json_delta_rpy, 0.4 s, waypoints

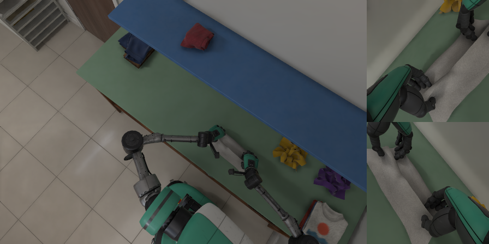R 504 -5 14, 1 1 -100, 93 38 1, 22, tips 17 38 120, 21 72 124, 4 79 124, -12 81 122, -27 83 109. L 524 189 14, 1 -1 -100, -94 34 -1, 27, tips 16 -30 122, 20 -69 124, 4 -74 124, -12 -76 122, -28 -78 109. Base. Camera 219 193 1219, 21 17 -96, 60 -80 0

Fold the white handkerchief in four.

{"right": {"position": {"x": 0.0, "y": -0.2, "z": -1.3}, "rotation": {"roll": 0.0, "pitch": 0.1, "yaw": 0.0}, "grip": 0.72, "thumb": {"thumb_x": -2.0, "thumb_y": -34.4, "thumb_z": 4.8}, "index": {"index_x": 0.0, "index_y": 18.2, "index_z": 0.8}, "middle": {"middle_x": 0.0, "middle_y": 8.7, "middle_z": 1.1}, "ring": {"ring_x": 0.0, "ring_y": 5.0, "ring_z": 0.0}, "little": {"little_x": 0.0, "little_y": 5.0, "little_z": 0.0}}, "left": {"position": {"x": 0.6, "y": 0.1, "z": -1.1}, "rotation": {"roll": 0.1, "pitch": -0.2, "yaw": 0.1}, "grip": 0.24, "thumb": {"thumb_x": -0.7, "thumb_y": 2.5, "thumb_z": 1.6}, "index": {"index_x": 0.9, "index_y": 4.0, "index_z": 0.7}, "middle": {"middle_x": 0.0, "middle_y": 6.9, "middle_z": 1.0}, "ring": {"ring_x": 0.0, "ring_y": 13.2, "ring_z": 0.1}, "little": {"little_x": -0.1, "little_y": 12.4, "little_z": 0.0}}, "base": {"forward": 0.1, "left": 0.1, "turn_left": 0.0}}
